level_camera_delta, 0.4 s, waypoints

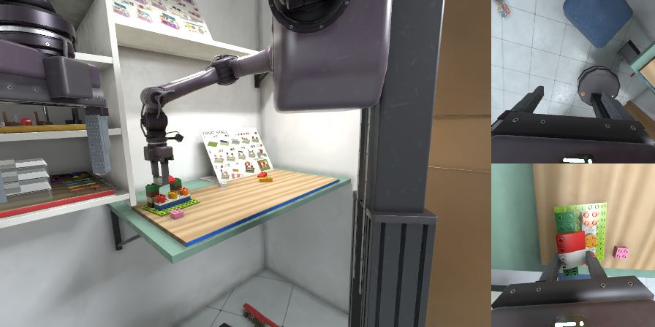R -309 196 828, 0 100 0, 79 0 -62, 47. L -204 49 251, 0 100 0, 19 0 98, 110. Base. Camera 308, -1 17 98, 100 4 0

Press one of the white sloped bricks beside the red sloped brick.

R500501501500500500510 L498500501 B500500500
